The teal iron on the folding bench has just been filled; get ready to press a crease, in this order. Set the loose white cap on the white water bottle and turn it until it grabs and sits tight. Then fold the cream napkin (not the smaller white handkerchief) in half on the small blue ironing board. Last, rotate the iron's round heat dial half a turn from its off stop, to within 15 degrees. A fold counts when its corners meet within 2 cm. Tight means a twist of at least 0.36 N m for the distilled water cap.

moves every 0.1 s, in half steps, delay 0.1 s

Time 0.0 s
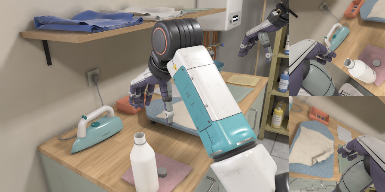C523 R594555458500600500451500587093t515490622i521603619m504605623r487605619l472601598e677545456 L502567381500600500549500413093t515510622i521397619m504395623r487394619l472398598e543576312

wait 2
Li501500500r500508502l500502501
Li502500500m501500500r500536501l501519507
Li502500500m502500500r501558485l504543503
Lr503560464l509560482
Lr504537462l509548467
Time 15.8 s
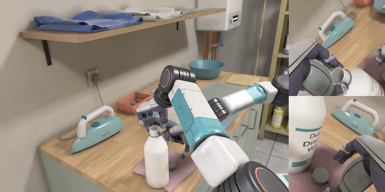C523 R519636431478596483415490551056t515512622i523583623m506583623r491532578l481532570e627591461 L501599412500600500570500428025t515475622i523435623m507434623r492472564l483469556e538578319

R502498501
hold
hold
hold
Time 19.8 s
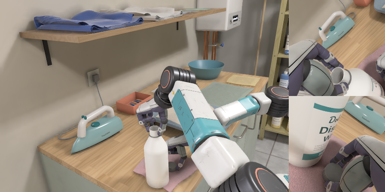C523 R516647428484597481412495548031t515521622i525566623m507567623r492528568l483530559e622600457 L501599413500600500570500428025t515475622i523435623m507434623r492472564l483469556e538578319

R504468501t504534487i496481495m499482493r500500496l500501499
R503462503
R503460503
R503462503
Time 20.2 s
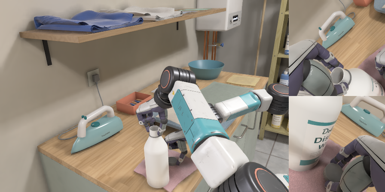C523 R516641428484597481412494548031t515521622i524567623m506567623r492528565l483531556e623597457 L501599413500600500570500428025t515475622i523435623m507434623r492472564l483469556e538579319

R503460503
R503464503
R503472503
R504480501500500500500
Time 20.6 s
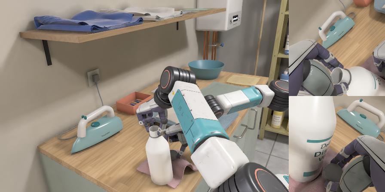C523 R517634429484597481412495548031t515521622i523567623m506567623r492528565l483531556e623594457 L501599412500600500570500428025t515475622i523436623m507434623r492472564l483469556e537579319

R502486501
hold
hold
hold
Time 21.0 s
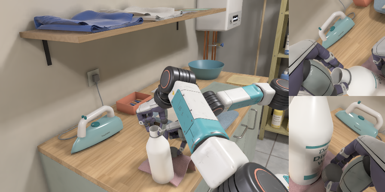C523 R517631429484597481412495548031t515521622i523567623m506567623r492528565l483531556e624592457 L501599413500600501570500428025t515475622i523436623m507434623r492472564l483469556e537579319

hold
R501498498 L501504498
hold
Lt505468487m498517492
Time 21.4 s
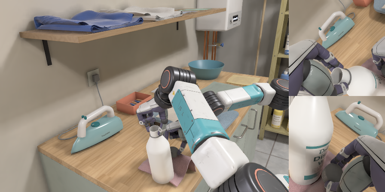C523 R517631429484597481412495548031t515521622i523567623m506567623r492528565l483531556e624592457 L501599412500600501570501428025t515475622i523436623m507434623r492472564l483469556e537579319

L502506501
L505510504
R501498502 L508512507
R503498505 L510516509
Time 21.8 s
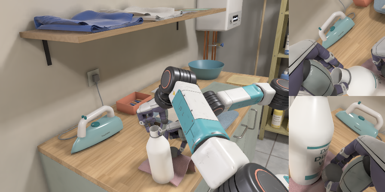C523 R517631429484597481412495548031t515521622i523567623m506567623r492528565l483531556e624592457 L502600413500600501570501428025t515475622i523435623m505435622r492472564l483469556e537579319

R506494506 L508518509
R508490509 L508518507
R507486511 L508520507
R509482511t504536487i498480495m499481493r500500498 L510522507
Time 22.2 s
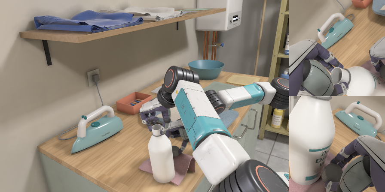C523 R518631430484597481412495548031t515521622i523567623m506567623r492528565l483531556e625592458 L504600415499600501570501428025t515475622i523435623m505435622r492472564l483469556e538578320

R509478511 L512522508t503469487m501515494
R508474509 L510522507
R506472508t504537486i497479494m499480492 L506524506
R505474506 L506522502
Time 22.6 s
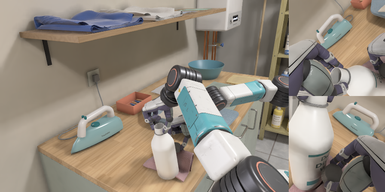C523 R520628432484597481412495548030t514520622i525565623m506566624r492528565l483531556e626590460 L505600416499600501570502429025t515475621i523435623m506434623r492472564l483469556e538576320

R503478503 L506522502
R503490505 L503522505
hold
hold
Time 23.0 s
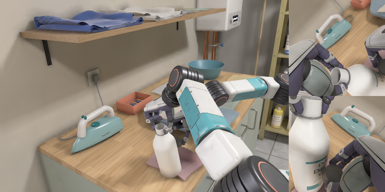C523 R521623433484597481412494548030t513520622i526564623m505566624r492528565l483531556e628589460 L506600417499600502570502428025t514475621i523435623m506434623r492472564l483469556e538576320

hold
hold
hold
hold
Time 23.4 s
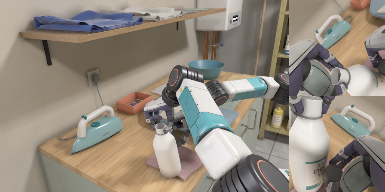C523 R521623433484597481412495548030t513520622i526564623m505566624r492528565l483531556e628589460 L507600417499600502570502428025t514475621i523435623m506434623r492472564l483469556e538576320

R503500503 L499520498
R508498509 L499516498
R516496517 L499512498
R523492526 L500508500496500499500
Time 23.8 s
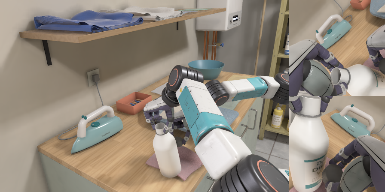C523 R522623434484597481412495548030t513520622i526564623m505566624r492528565l483531556e629588461 L506600417499600501570502428025t514475621i523435623m506434623r492472564l483469556e538576320

R530488530e532486526 L505506504496500501500
R534482531501498498500e539476524 L511504505495500503500
R532476531501494498500e531478520 L512502508495500503500
R527472529501492496500e530486518 L512502510494500505500
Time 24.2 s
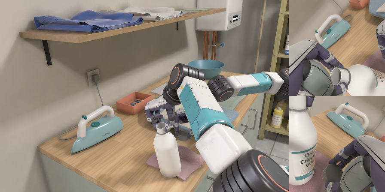C523 R529621440484597481412495548030t513520622i526564623m505566624r492528565l483531556e635585466 L508600418499600499570501428025t514475621i523435623m506434623r492472564l483469556e539574322

R525466527499490496500e523488513 L513502512494500506500
R525460522499488496500e523478507 L515502513494500506500
R526458525501488496500e524474505 L517504514492500506500
R524460524501488496500e520478504 L517504514492500506500
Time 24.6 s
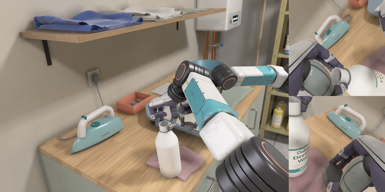C523 R534613446488597480409497541030t513520622i526564623m505566624r492528565l483531556e641582469 L510600420495600496570501428025t514475621i523435623m506434623r492472564l483469556e541569324

R523462522501490496500e515488505 L518504516494500506500
R519470519501492496500e511492504 L518506516494500506500
R512480514e506494502 L515508513494500505500
R508484509501496498500 L510508507495500503500
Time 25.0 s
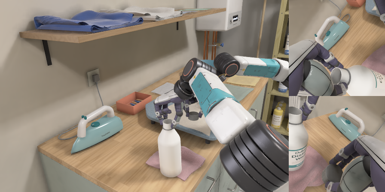C523 R539606451492598480406499533030t513520622i526564623m505566624r492528565l483531556e645578470 L513600424489599491570501429025t514475621i523435623m506434623r492472564l483469556e543563328

L506508502
hold
R500500500 L501508498
R501500504 L500508500
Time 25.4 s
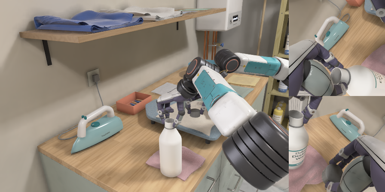C523 R540603452494598480405500531030t513520622i526564623m505566624r492528565l483531556e645578470 L515600424488599490570501429025t514475621i523435623m506434623r492472564l483469556e544561329

L500510500t503476492i498513497m500513495
L501508498t501492498i499505499m500504498r500500499
L501506498t500501500i500500499m500499500r500501500
L501502498i500499500r499500500
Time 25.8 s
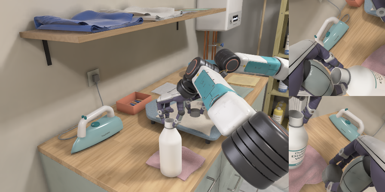C523 R541603452494598481405500532030t513520622i526564623m505566624r492528565l483531556e645578470 L515600425488599490570501428026t514475621i524435623m506433623r492472564l483469556e544561330

L501500496t500501500r500499500
L501498496t500501500m500499500r500499500
Lt500503500i500498500m500498500r500500499
R500500500 Lt501506500i500492500m500493500r500500503l500501503
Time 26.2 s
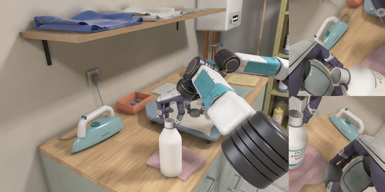C523 R540604452494598481405500532030t513520622i526564623m505566624r492528565l483531556e645578470 L515600425488599489570500428030t514477621i524433623m506431623r492471565l483469557e544561330

L501498498t501507500i499487499m500489499r500499507l499500505
L501492496502498499500t501508501i499484499m500486499r500499506l499499510
R500498500 L497484497503498497500t501507501i500491500m500488499r499498508l500499508
R500500500 L494468494506496494500t500504500m500496500r499498506l500498507
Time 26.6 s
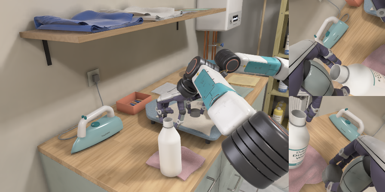C523 R541604452494598481405500532030t513520622i526564623m505566624r492528565l483531556e645578470 L515599425489599490570500429049t515484622i523420623m506420623r492471571l482469562e544561330

L494456492509494490500i501501500m500501500r499499503l500499502
R501498498 L496460493509494492500i500501500r500499502l500499502
L495472494506496494500l500500502
L499484498503498497500
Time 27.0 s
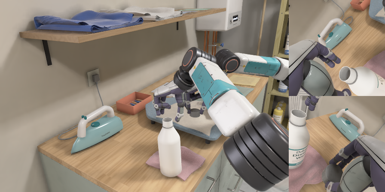C523 R540604452494598481405500532030t513520622i526564623m505566624r492528565l483531556e645578470 L514591423495600495573500431056t515488622i524417623m506416623r491469577l482468568e544561328

R502500501
Ll500500502
hold
hold
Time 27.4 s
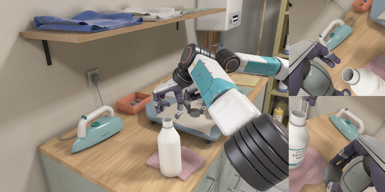C523 R541604452494598481405500532030t513520622i526564623m505566624r492528565l483531556e645578470 L513589423496600496573500432056t515488622i524417623m506416623r491468578l482468570e545561328

R497494497499500502500 L494498494500498500500
R494490492499500504500 L483496486500494500500
R488482486498498506500 L470494476502490499500
R485476481498498508500 L458492466502488499500
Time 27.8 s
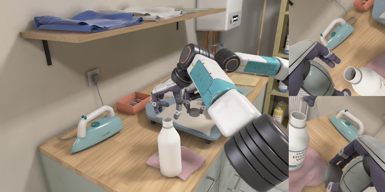C523 R540603452492598480405499532030t513520622i526564623m505566624r492528565l483531556e645578470 L512589422496600496575500434056t515488622i524417623m506416623r492468578l482468571e544561328

R480470477496496511500e493488488 L447490454502484499500
R477464472496496513500e495478482 L441486448502482499500
R477464472496496511500e496474478 L438486450502480499500
R476466476496496511500e493474477 L438488451502480499500
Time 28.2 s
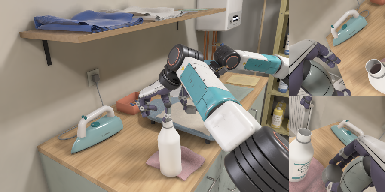C523 R534595446484596477405492529030t513520622i526564623m505566624r492528565l483531556e643573466 L499587411499600498583500444056t515488622i524417623m506416623r492468578l482468571e543566323

R474470475496498511500e488482478 L444488458502484499500
R473478473498498508500 L455490463501486498500
R471486472498498506500 L466494473500490500500
R471494472 L479496481502494501500
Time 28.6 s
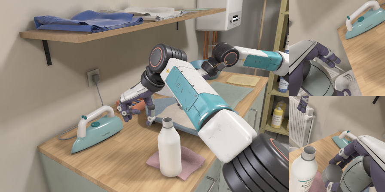C523 R528590440479594475405486527030t513520622i526564623m505566624r492528565l483531556e639571461 L487585403500600500589499455056t515488622i524417623m506416623r492468578l482468571e542568322

R473498473 L491496489500496500500
R475500478
R484500485 L502498501499500502500
R490500491
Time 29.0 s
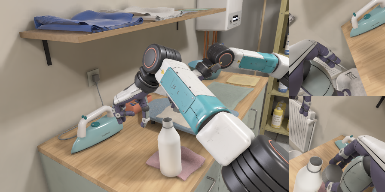C523 R522589435478594474405485527030t513520622i526564623m505566624r492528565l483531556e634572456 L485584401500600500590500457056t515488622i524417623m506416623r492468578l482468571e542568322

R495500494
R499500498
hold
hold
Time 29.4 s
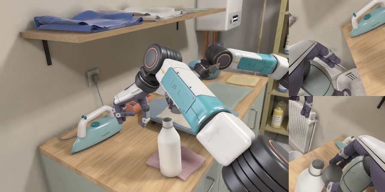C523 R521590434478594474405485527030t513520622i526564623m505566624r492528565l483531556e633572455 L485584401500600500590500457056t515488622i524417623m506416623r492468578l482468571e542568322

hold
hold
hold
hold
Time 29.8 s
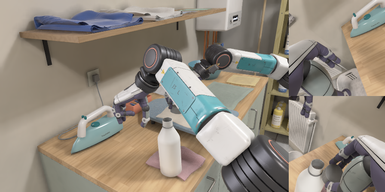C523 R521590434478594474405485527030t513520622i526564623m505566624r492528565l483531556e633572455 L485584401500600500590500457056t515488622i524417623m506416623r492468578l482468571e542568322

L502498501
L500500500
hold
hold
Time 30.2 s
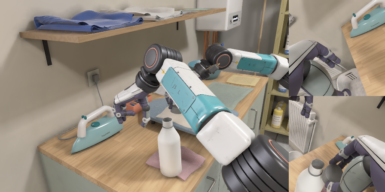C523 R521590434478594474405485527030t513520622i526564623m505566624r492528565l483531556e633572455 L485584401500600500590500457056t515488622i524417623m506416623r492468578l482468571e542568322

R497498495499500502500
R490500491498500501500
R486500485498500501500
R483500482497500503500
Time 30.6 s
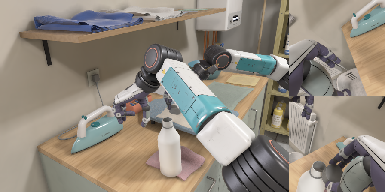C523 R519590433477594473405485527030t513520622i526564623m505566624r492528565l483531556e632573454 L485584401500600500590500457056t515488622i524417623m506416623r492468578l482468571e542568322

R481500480496502505500
R479500481
R483500482499500504500
R490500486
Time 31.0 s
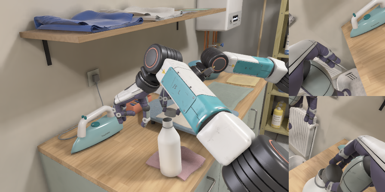C523 R515590428475593472406483528030t513520622i526564623m505566624r492528565l483531556e628574450 L485584401500600500590500457056t515488622i524417623m506416623r492468578l482468571e542568322

R497506495
R501510498
R500510500
R500508500
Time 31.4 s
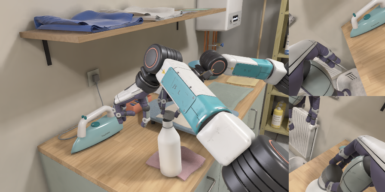C523 R514592427474592471406482528030t513520622i526564623m505566624r492528565l483531556e627574450 L485584401500600500590500457056t515488622i524417623m506416623r492468578l482468571e542568322

R499506498
R497504497
R495502494501500496500
R495502494504500495500
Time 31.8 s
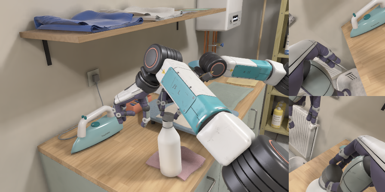C523 R513593427474592471406482528030t513520622i526564623m505566624r492528565l483531556e627575450 L485584401500600500590500457056t515488622i524417623m506416623r492468578l482468571e542568322

R497502495506500495500
R501502496506500495500
R501506498504500495500
R501510502504500495500
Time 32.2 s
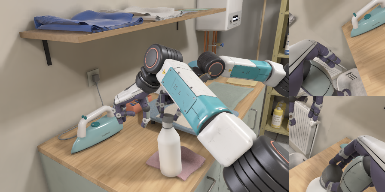C523 R513594426478594475405485527030t513520622i526564623m505566624r492528565l483531556e625575446 L485584401500600500590500457056t515488622i524417623m506416623r492468578l482468571e543568322

R501512502
R502512501502500499500
R501508498
hold
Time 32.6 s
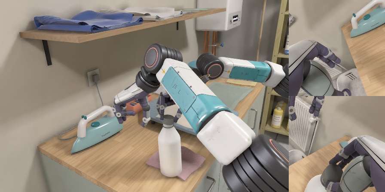C523 R513596427480595476405487527030t513520622i526564623m505566624r492528565l483531556e624575446 L485584401500600500590500457056t515488622i524417623m506416623r492468578l482468571e543568322

R499502496
L501498498
Rt504529491i496486496m500485494
Rt501510498i498495499m500495498r500500499
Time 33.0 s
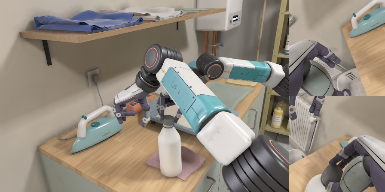C523 R513596426480595477405487527030t513520622i526564623m505566624r492528565l483531556e624575446 L485584401500600500590500457056t515488622i524417623m506416623r492468578l482468571e542568322

Rt500499500i501500500m500501500r500500499l499500500
Ri501500500r499500500l500500499
Ri500501500m500501500r499500500l501500500
R500500500t500499500r501500500l501500500
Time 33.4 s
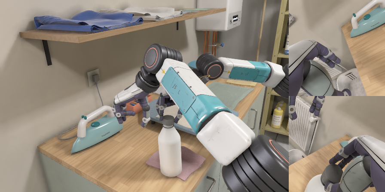C523 R513596426480595476405487527034t513518622i527567623m505568624r491528565l483531556e624575446 L485584401500600500590500457056t515488622i524417623m506416623r492468578l482468571e542568322

Rt500498500i499502500m500503500r501500500
Rt501496499i499508499m500508499r500500503l500500502
Rt501495499i498512499m501511499r500499505l500500509
Rt501494499i498512499m501510499r499502509l500499509
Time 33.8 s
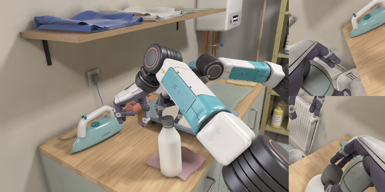C523 R513596426480595476405487527042t514515622i526572623m505573623r492528566l483531557e624576446 L485584401500600500590500457056t515488622i524417623m506416623r492468578l482468571e542568322

Rt501493500i499510500m501509499l499501507
Rt501492501i499509501m500509500r500501504l500501503
Rt501491500i499508500m500510500r500501503l500501502
Rt500490500i500510499m500511500r500501503l500501502
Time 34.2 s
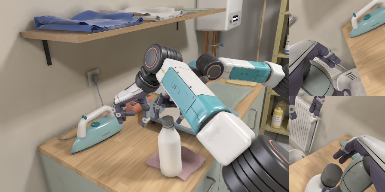C523 R513596426480595476405487527067t515505622i524587623m506587623r492530575l482531566e624576446 L485584401500600500590500457056t515488622i524417623m506416623r492468578l482468571e542568322

Rt500489500i500511498m500511500l500501505
R501498498t500489500i500511497m500511500
Rt500492500i500510497m500511500
R501500498t500495500m500507500
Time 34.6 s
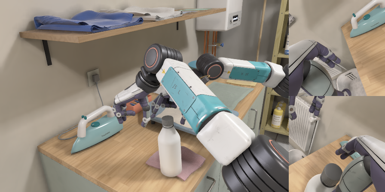C523 R513596426480595476405487527093t515492622i524600620m506602623r491531578l482532570e624576446 L485584401500600500590500457056t515488622i524417623m506416623r492468578l482468571e542568322

hold
hold
hold
R500496500
